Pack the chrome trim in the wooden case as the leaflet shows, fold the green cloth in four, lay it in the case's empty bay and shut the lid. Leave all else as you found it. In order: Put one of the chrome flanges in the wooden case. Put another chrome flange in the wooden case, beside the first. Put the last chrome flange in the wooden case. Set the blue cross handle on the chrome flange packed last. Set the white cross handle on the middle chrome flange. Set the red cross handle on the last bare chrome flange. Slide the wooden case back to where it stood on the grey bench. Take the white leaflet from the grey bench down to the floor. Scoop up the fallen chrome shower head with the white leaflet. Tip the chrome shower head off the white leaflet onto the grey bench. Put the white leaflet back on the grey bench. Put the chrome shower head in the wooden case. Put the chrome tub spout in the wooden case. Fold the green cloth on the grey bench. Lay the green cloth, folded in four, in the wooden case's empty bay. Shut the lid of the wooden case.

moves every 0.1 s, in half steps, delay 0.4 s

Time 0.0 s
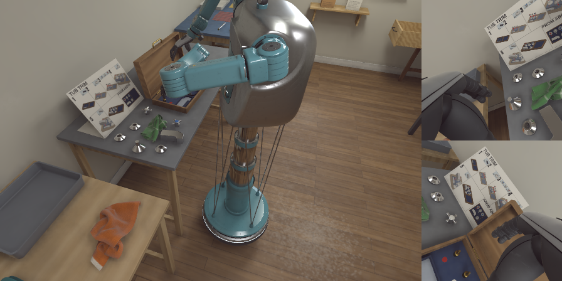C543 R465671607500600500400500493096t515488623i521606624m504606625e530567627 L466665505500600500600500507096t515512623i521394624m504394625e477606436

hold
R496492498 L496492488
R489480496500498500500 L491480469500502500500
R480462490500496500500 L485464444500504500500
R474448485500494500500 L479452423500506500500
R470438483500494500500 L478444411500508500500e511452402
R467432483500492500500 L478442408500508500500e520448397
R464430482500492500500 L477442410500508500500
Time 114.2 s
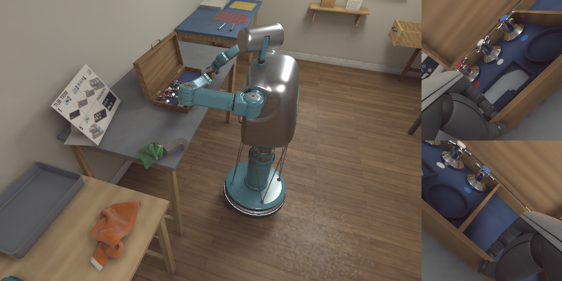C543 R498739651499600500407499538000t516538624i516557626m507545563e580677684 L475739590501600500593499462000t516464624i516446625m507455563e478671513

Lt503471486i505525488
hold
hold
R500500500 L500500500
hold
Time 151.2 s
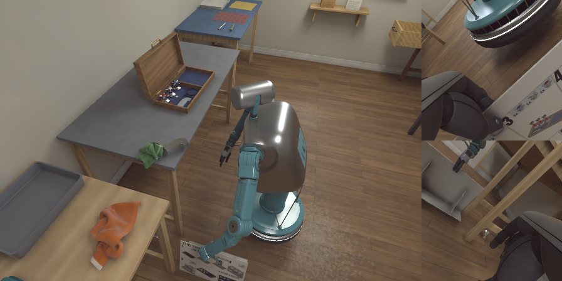C543 R532859568484597480440474424040t515509625i515584625m507544574e587768634 L511884411496599491468490406000t515455623i521443625m504442625e540776399

hold
L500500500
L501504502499500498500
L505508514494500499500
L510510523491500502500
L512514529490500503500
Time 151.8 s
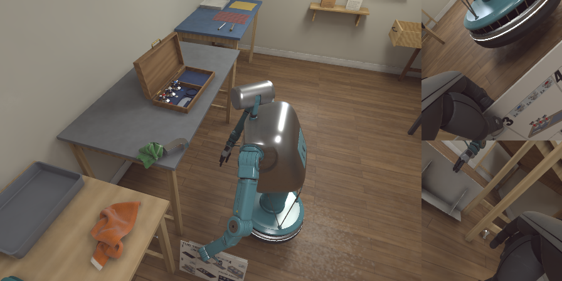C543 R532859568484597480440474424040t515509625i515584625m507544574e586768634 L511884411496599490468490406000t515455623i521443625m504442625e540776399

L513514533488500504500
L514516535488500504500
L514516535488500504500
L513516533488498504500
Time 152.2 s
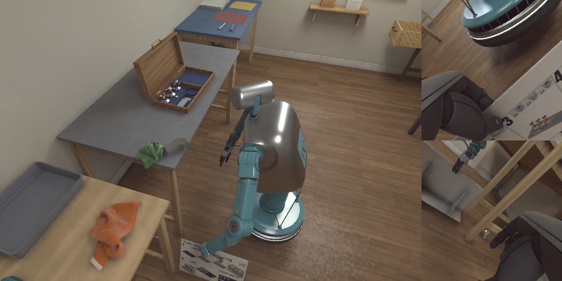C543 R532859568484597480440474424040t515509625i515584625m507544574e587768634 L512886415496599485468485406000t515455623i521443625m504442625e541775398

L513518533488498504500
L512516529490500503500
L510514523492500503500
L506512518494500502500m501507496
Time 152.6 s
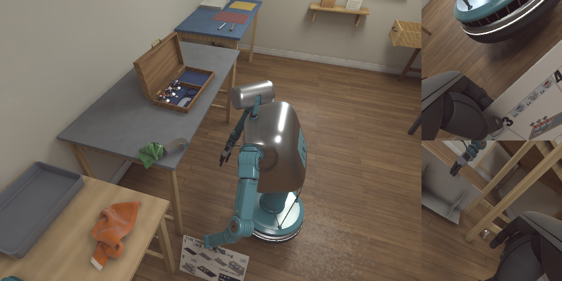C543 R532859568485597480440474424040t515509625i515584625m507544574e586768634 L515888422493597477469476408000t515455623i521443625m504442625e542775398

L505508516494500502500
L504506512
L504506509498500501500
hold
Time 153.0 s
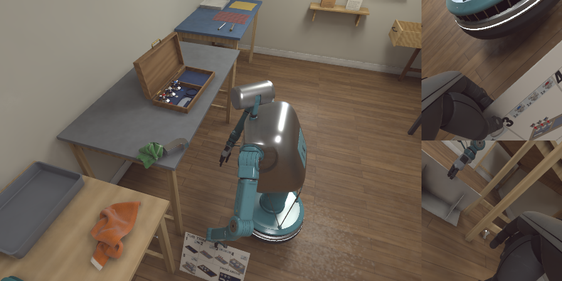C543 R532859568484597480440474424040t515509625i515584625m507544574e586768634 L517891427491595471470469410000t515455623i521443625m504442625e542777400

hold
hold
hold
Lm500505498
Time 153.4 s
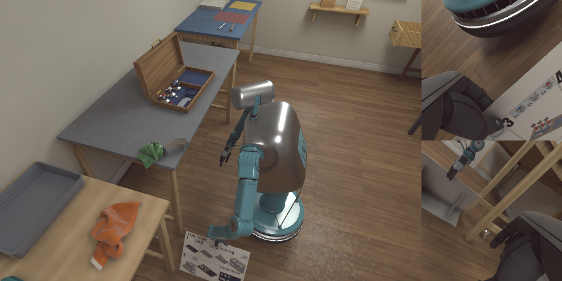C543 R532859568484597480440474424040t515509625i515584625m507544574e586768634 L517891428490594469470467411000t515456623i521444624m505443624e542778401

hold
hold
L500500500500500500500
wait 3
L500498500
hold
hold
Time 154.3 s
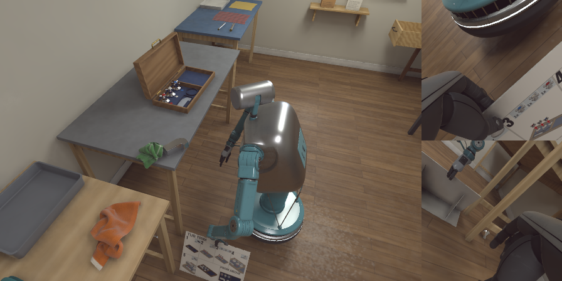C543 R532859568484597480440474424040t515509625i515584625m507544574e586768634 L517891428489594468470467411000t515456623i521444624m505443624e542778400

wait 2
L500502500t501490496i500508497m500503498
Lt500501500i500501500m500501500
Li500499500m500499500
Lt500502500i500499500m500498500
